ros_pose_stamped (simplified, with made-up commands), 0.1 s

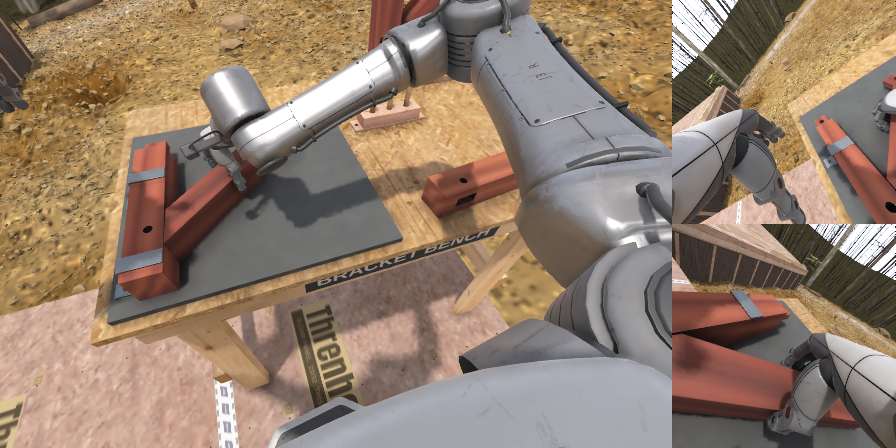R 641 -11 51, -1 -1 -100, 95 32 -1, 51, tips 12 9 134, 26 73 134, 8 80 135, -9 86 131. L 613 232 257, 0 0 -100, -100 0 0, 104, tips 9 10 133, 25 -112 135, 7 -113 135, -11 -113 131. Base. Head -23 52. Camera 127 -34 481, 57 -24 -79, -40 -92 0
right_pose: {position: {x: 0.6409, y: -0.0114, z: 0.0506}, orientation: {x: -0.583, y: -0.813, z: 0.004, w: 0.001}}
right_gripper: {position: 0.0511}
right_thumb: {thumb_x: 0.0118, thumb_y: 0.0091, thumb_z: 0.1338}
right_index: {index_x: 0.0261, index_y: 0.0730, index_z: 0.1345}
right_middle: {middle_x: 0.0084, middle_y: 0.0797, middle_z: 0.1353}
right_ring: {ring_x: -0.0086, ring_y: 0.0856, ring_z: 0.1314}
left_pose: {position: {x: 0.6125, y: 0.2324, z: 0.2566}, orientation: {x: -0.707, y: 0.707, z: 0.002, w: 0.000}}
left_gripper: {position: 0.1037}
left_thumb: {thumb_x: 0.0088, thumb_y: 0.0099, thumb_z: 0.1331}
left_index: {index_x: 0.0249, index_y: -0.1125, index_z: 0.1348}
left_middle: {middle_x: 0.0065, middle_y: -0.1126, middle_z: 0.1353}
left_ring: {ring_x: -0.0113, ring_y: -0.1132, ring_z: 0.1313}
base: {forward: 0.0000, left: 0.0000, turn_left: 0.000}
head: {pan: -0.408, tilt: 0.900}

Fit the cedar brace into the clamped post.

right_pose: {position: {x: 0.6363, y: 0.0089, z: 0.0515}, orientation: {x: -0.635, y: -0.773, z: 0.001, w: 0.005}}
right_gripper: {position: 0.0372}
right_thumb: {thumb_x: 0.0169, thumb_y: 0.0569, thumb_z: 0.1219}
right_index: {index_x: 0.0230, index_y: 0.0577, index_z: 0.1296}
right_middle: {middle_x: 0.0063, middle_y: 0.0680, middle_z: 0.1315}
right_ring: {ring_x: -0.0115, ring_y: 0.0798, ring_z: 0.1304}
left_pose: {position: {x: 0.6120, y: 0.2335, z: 0.2567}, orientation: {x: -0.707, y: 0.707, z: 0.001, w: -0.001}}
base: {forward: -0.0002, left: 0.0001, turn_left: 0.000}
head: {pan: -0.407, tilt: 0.900}
